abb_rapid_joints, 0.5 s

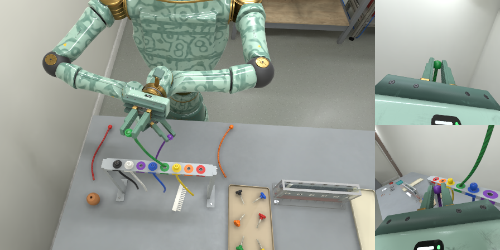R joints 72 40 -95 119 -10 -41 -77, 498 1 371, 70 70 -13, 71 -71 0, 18. L joints 92 10 -88 93 8 -83 -63, 611 -63 598, 94 -23 25, -24 -97 0, 18. Torso joints 441. Base. Camera 887 94 1109, -51 -4 -86, -7 100 0
T_ROB_R: MoveAbsJ [72.5,40.2,-94.6,118.5,-9.8,-40.8,-76.7], vmax, fine, tool0;
T_ROB_R: g_MoveTo 18.3;
T_ROB_L: MoveAbsJ [92.1,10.0,-88.2,93.1,7.7,-82.5,-62.7], vmax, fine, tool0;
T_ROB_L: g_MoveTo 18.4;
Set_torso [441.3];
Set_base [0.0,0.0,0.0];

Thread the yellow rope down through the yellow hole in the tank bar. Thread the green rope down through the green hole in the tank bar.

T_ROB_R: g_MoveTo 0.4;
T_ROB_L: MoveAbsJ [91.2,10.8,-88.7,93.7,6.5,-82.4,-62.1], vmax, fine, tool0;
T_ROB_L: g_MoveTo 0.4;
